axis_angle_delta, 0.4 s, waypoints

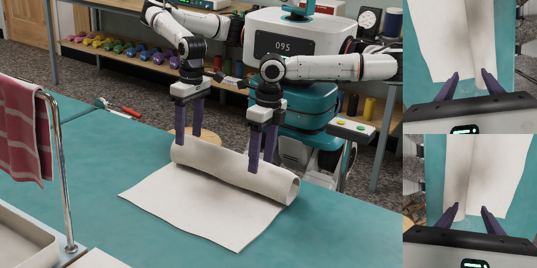R 486 -103 132, 5 0 -100, 100 1 5, 69. L 486 136 130, 5 -1 -100, -100 0 -5, 69. Base. Camera 1502 666 775, -73 -52 -45, -59 81 2

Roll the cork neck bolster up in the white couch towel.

right position: -11.5 -0.1 -1.7; rotation: 0.20 0.78 -0.59 0.2
left position: -11.4 0.0 -1.6; rotation: 0.30 -0.91 0.29 0.2
base: 0.0 0.0 0.0
